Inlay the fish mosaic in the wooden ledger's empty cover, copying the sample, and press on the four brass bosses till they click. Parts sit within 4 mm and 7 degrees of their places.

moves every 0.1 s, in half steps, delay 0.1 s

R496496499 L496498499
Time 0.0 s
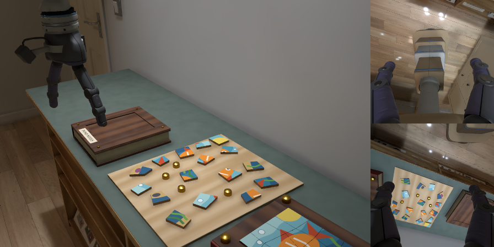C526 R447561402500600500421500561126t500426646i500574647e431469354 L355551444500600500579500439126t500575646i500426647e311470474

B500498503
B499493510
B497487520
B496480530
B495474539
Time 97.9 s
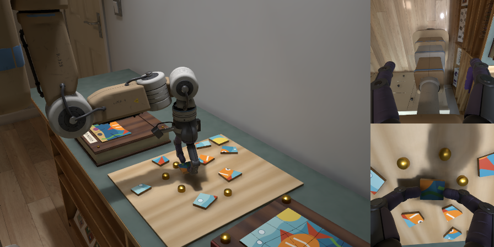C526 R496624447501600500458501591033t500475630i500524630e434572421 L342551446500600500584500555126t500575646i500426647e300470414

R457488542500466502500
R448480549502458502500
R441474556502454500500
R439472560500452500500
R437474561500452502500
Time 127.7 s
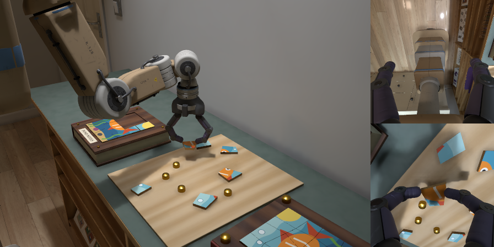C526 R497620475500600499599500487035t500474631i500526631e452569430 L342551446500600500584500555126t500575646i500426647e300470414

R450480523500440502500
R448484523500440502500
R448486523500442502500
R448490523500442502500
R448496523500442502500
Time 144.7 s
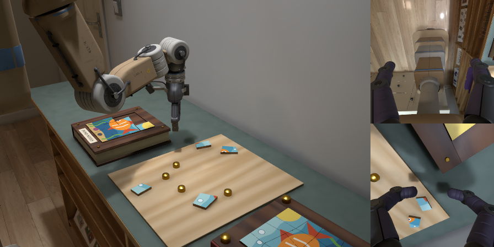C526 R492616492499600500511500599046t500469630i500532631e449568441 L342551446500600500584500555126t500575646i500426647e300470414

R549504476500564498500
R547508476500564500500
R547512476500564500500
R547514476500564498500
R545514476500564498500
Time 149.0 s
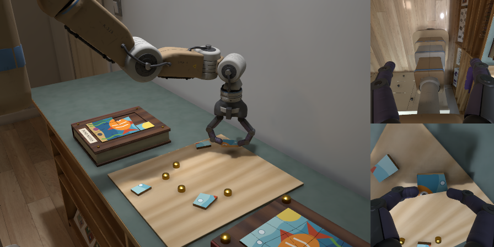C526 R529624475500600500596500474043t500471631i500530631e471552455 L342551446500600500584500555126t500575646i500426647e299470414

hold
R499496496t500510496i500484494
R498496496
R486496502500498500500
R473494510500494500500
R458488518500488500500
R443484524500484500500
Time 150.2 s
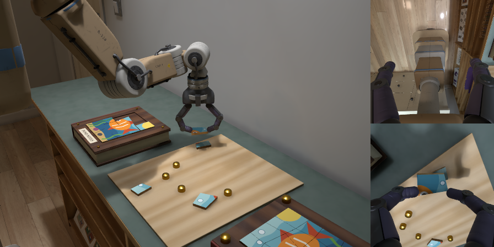C526 R503618487501600500600499498043t500471631i500530631e461562445 L342551446500600500584500555126t500575646i500426647e299470414

R414486537500478502500
R414492535500478502500
R414496537500478502500
R414496537502478502500
R414496537502478502500
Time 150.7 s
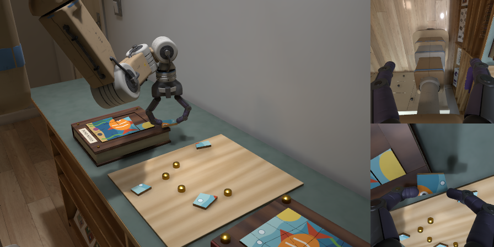C526 R480616498501600500598499519043t500471631i500530631e457565443 L342551446500600500584500555126t500575646i500426647e300470414

R414496537500478502500
R418496537500478502500
R416496537502478502500
R416496537502478502500
R423494532500480502500
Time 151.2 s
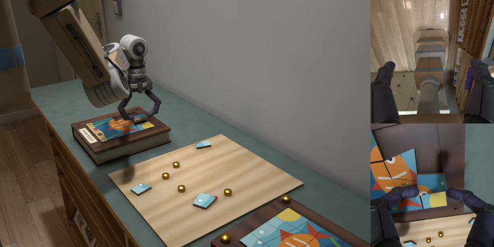C526 R456617509501600500592499539043t500471631i500530631e449566449 L342551446500600500584500555126t500575646i500426647e300470414

R433494529500482502500
R447496523500486502500
R464496515502490502500
R477496507
R488496502500498500500
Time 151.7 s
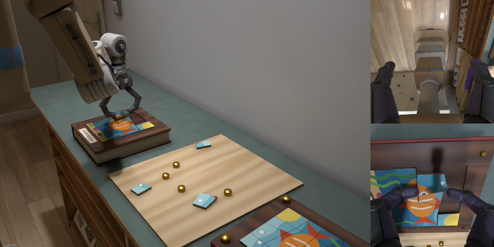C526 R444616515500600500587500549043t500471631i500530631e444565453 L342551446500600500584500555126t500575646i500426647e300470414

R494496499500498500500
hold
hold
R502500498
R504504498
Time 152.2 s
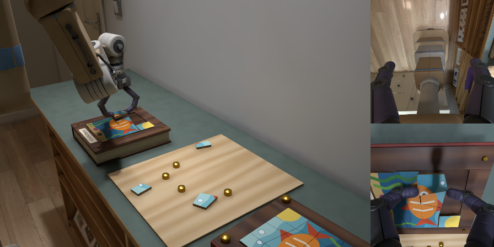C526 R443616516500600500586500550043t500471631i500530631e443565454 L342551446500600500584500555126t500575646i500426647e300470414

R502506498
R500508498
R500506498
R499504496
hold
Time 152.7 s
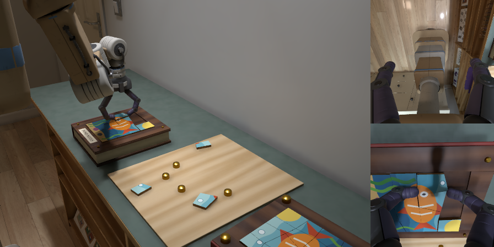C526 R443619516500600500586500550043t500471631i500530631e440566454 L342551446500600500584500555126t500575646i500426647e300470414

R499498496
R499498496
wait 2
Rt500508497i500488496
Rt500503499i500496499
Rt500499500i500501500
Rt500497500i500502501
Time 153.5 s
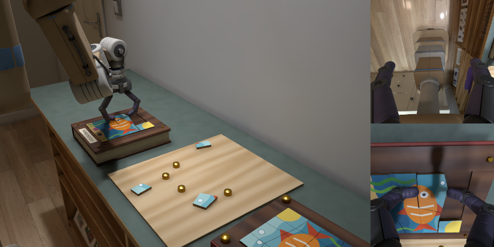C526 R443620516500600500586500550043t500471631i500530631e440566454 L342551446500600500584500555126t500575646i500426647e300470414

hold
Rt500497500i500501500
hold
R498492496
R499486496500498500500
R513484492500490500500
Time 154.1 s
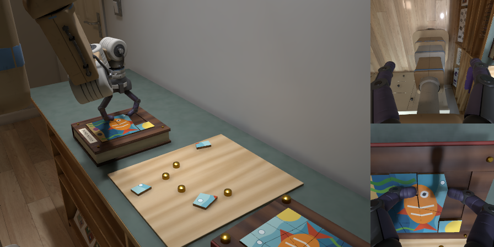C526 R443619516500600500586500550048t500467630i500532631e441566454 L342551446500600500584500555126t500575646i500426647e300470414

R528484484502482500500t500505500i500495500
R549486476502472500500t500501500i500499499
R568488467500462500500t500504498i500493497
R584492461498452500500t500507500i500495500
R595496455500446500500e523502475
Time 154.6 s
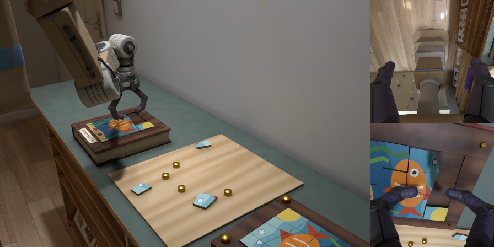C526 R456616510500600500570500571040t500471630i500527629e447567447 L342551446500600500584500555126t500575646i500426647e300470414

R599498453500444500500i500496501
R599498455500442498500t500502500i500496500
R597498455500442498500t500497499i500499499
R599498453500442498500t500502498i500493497
R599502455500444498500t500502500i500499500
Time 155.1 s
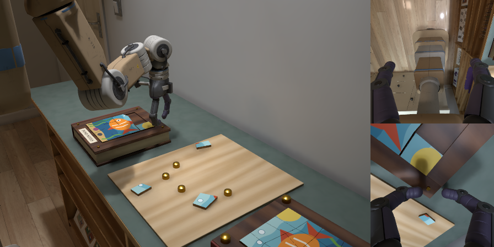C526 R483616498499600500523500597030t500476630i500522630e451567442 L342551446500600500584500555126t500575646i500426647e300470414

R593508458500446498500t500503499i500495499
R580526463500448498500t500500501i500502502
R563542470499454496500
R546538478499464496500
R534526483500474498500
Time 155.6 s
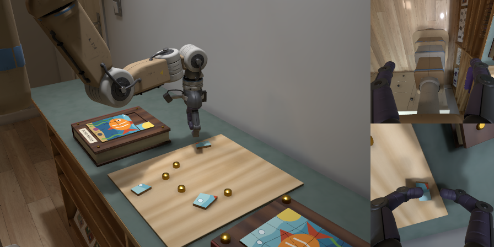C526 R504622489499600500479500598025t500478630i500520630e454565445 L342551446500600500584500555126t500575646i500426647e299470414

R523510489502484498500i500501500
R513502492502492498500
hold
hold
R500496498
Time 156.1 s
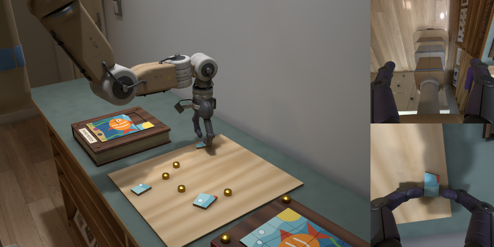C526 R510627487500600500465500594027t500478630i500522631e456564446 L342551446500600500584500555126t500575646i500426647e299470414

hold
R499498496
R499506496
R497512494498500500500
R498512496
R500508498
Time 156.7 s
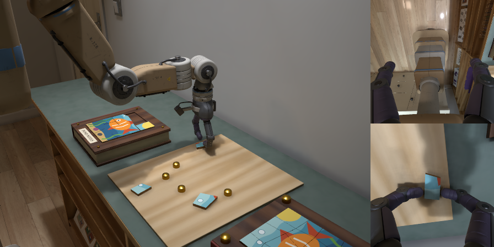C526 R510629486500600499465501594027t500478630i500522631e456564447 L342551446500600500584500555126t500575646i500426647e299470414

R500504498
R500502498
hold
hold
Rt500505500i500495500
hold
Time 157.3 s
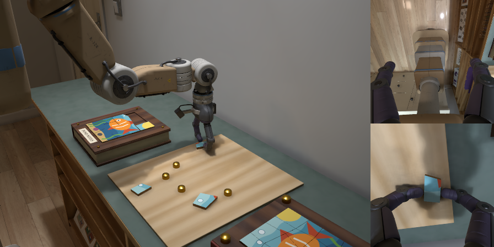C526 R510631486500600499465500594027t500478630i500521631e456564447 L342551446500600500584500555126t500575646i500426647e299470414

Rt500505500i500495500
Rt500499499i500499499
Rt500502498i500494497
hold
Rt500504499i500494498
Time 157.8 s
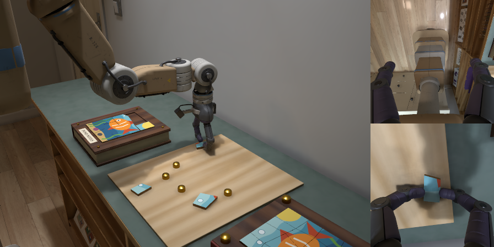C526 R510631486500600499465500594021t500480630i500518630e456564447 L342551446500600500584500555126t500575646i500426647e299470414

R498494496t500504498i500493497
R498490496t500505498i500492497
R499484496t500506497i500491496
R500480498
R500478498t500507496i500490495
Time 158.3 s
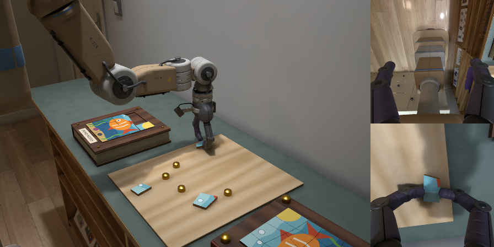C526 R510629486500600500465500594021t500480630i500518631e456564447 L342551446500600500584500555126t500575646i500426647e299470414

R499478496t500508496i500489495
R499482496i500488494
R500486498
Rt500509495i500486493
hold
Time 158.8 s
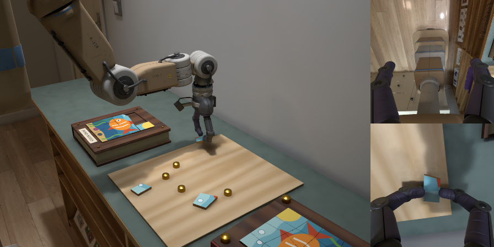C526 R510625486500600499465500594020t500481630i500518631e456564446 L342551446500600500584500555126t500575646i500426647e299470414

Rt500510494i500485492
hold
R498496498t500510495
R488492502
R476488505502496500500
R467478510502492500500
R458468516500492500500
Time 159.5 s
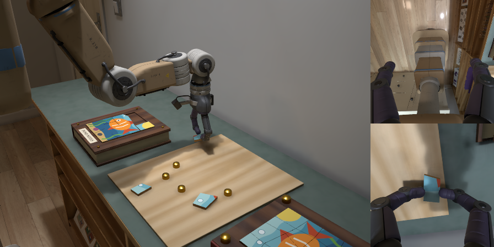C526 R507623488500600500463500593020t500481630i500518631e454566445 L342551446500600500584500555126t500575646i500426647e299470414

R446466519500490500500i500486493
R437466524500488500500
R429478527500488502500t500509495
R427490528500488502500
R425496530500488502500
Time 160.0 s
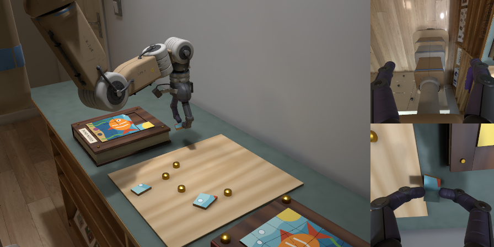C526 R492616494501600500455501589020t500481630i500518631e450568442 L342551446500600500584500555126t500575646i500426647e300470414

R425498530500488502500
R427498530502488502500
R427496530502486502500
R433496525500488500500
R440496522500490500500
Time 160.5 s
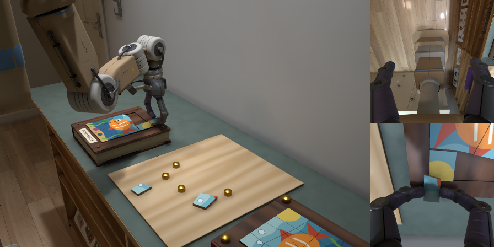C526 R470616504501600500443500582020t500481630i500518631e443569442 L342551446500600500584500555126t500575646i500426647e300470414

R456496516502492502500
R465498513
R479498507500498502500
R490496501
R496496499
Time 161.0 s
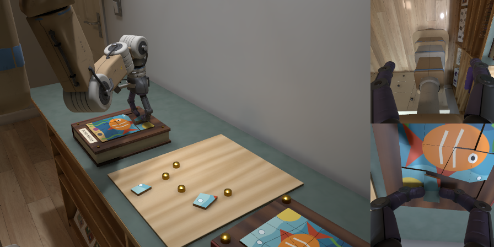C526 R460616508500600500439500580020t500481630i500518631e441569444 L342551446500600500584500555126t500575646i500426647e300470414

hold
hold
hold
R500500498498498502500
R500504500494498503500
R500506500
